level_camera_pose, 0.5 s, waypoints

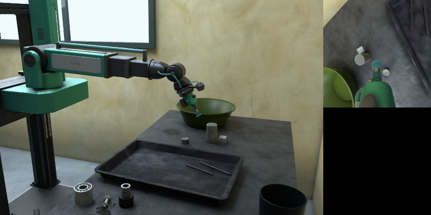R 145 372 1170, 47 87 -16, -59 18 -78, 40. Camera 508, 0 28 96, 100 0 0
R536593542547587484441518422040

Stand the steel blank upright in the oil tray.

R544593559549587489442523422040
